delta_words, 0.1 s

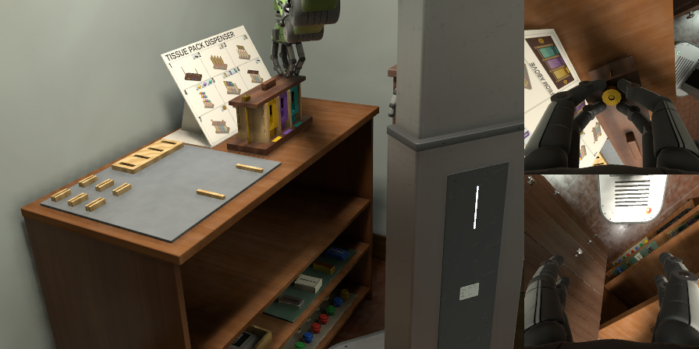R 377 546 1571, 0 100 0, -95 0 -32, 126, tips 18 -74 147, 18 74 147, -18 74 147, -18 -74 147. L 47 505 1879, 0 100 0, 61 0 -79, 14, tips 18 15 147, 18 -15 147, -18 -15 147, -18 15 147. Base. Camera 672, -3 41 91, 100 7 0

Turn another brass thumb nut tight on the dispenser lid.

R right 0 L down 1 away 1 cw 1 close 11t500494500i500505500m500505500r500495500 B500500500
